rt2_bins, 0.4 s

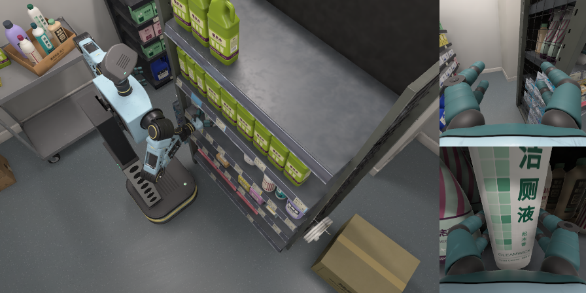R 423 -125 96, 100 0 0, 0 -100 0, 65, tips 18 -41 131, 19 41 131, -19 41 131, -19 -41 131. L 267 365 106, 94 -34 0, -34 -94 0, 89, tips 18 52 131, 19 -52 131, -19 -52 131, -19 52 131. Base. Camera -178 -1009 1655, 28 38 -88, 77 -64 -3

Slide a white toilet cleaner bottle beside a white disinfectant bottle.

0 128 128 130 128 128 128 140 128 128 128 128 128 128 128 128 128 128 128 128 128 128 128 128 128 128 54 128 128 128 128 128 128 128 128 128 128 128 128 128 128 128
